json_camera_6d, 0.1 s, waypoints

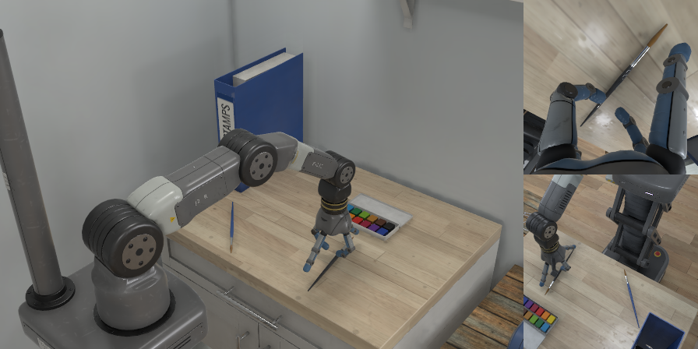R 165 181 1582, 3 85 53, 74 34 -58, 23, tips 0 -18 111, 91 0 113, 0 18 112, -95 0 110. Camera 1892, -3 -85 -53
{"arm": {"position": [0.165, 0.181, 1.582], "rotation": [0.677, -0.408, 0.613, 0.735, 0.343, -0.585], "gripper": 0.023, "thumb": [0.000, -0.018, 0.111], "index": [0.091, 0.000, 0.113], "middle": [0.000, 0.018, 0.112], "ring": [-0.095, 0.000, 0.110]}}

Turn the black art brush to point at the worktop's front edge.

{"arm": {"position": [0.167, 0.186, 1.586], "rotation": [0.682, -0.405, 0.609, 0.730, 0.345, -0.589], "gripper": 0.027, "thumb": [0.000, -0.020, 0.111], "index": [0.094, 0.000, 0.110], "middle": [0.000, 0.021, 0.112], "ring": [-0.096, 0.000, 0.109]}}
